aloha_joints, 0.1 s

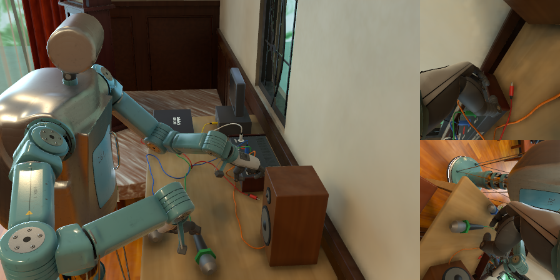R joints 59 76 -55 119 -65 69 41, 405 -245 179, 56 47 -68, -82 44 -37, 10, tips 17 29 107, 18 65 107, 7 43 74. L joints 45 10 -43 90 -12 -91 37, 591 158 80, 10 34 -93, -99 -10 -14, 18, tips 17 -23 106, 17 -70 108, 7 -44 74. Torso joints 302. Base. Camera 462 -1061 862, -1 89 -46, 100 1 1
[0.787, 0.180, -0.744, 1.573, -0.204, -1.588, 0.641, 0.19, 0.017, -0.023, 0.106, 0.017, -0.070, 0.108, 0.007, -0.044, 0.074, 1.032, 1.330, -0.964, 2.075, -1.132, 1.208, 0.708, 0.10, 0.017, 0.029, 0.107, 0.018, 0.065, 0.107, 0.007, 0.043, 0.074, 0.302, 0.000, 0.000, 0.000]

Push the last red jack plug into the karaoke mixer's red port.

[0.853, 0.104, -0.754, 1.356, -0.212, -1.620, 0.633, 0.09, 0.017, -0.032, 0.104, 0.019, -0.060, 0.104, 0.006, -0.044, 0.072, 1.032, 1.330, -0.964, 2.075, -1.132, 1.208, 0.708, 0.10, 0.017, 0.029, 0.106, 0.018, 0.065, 0.107, 0.007, 0.043, 0.075, 0.303, 0.000, 0.000, 0.000]
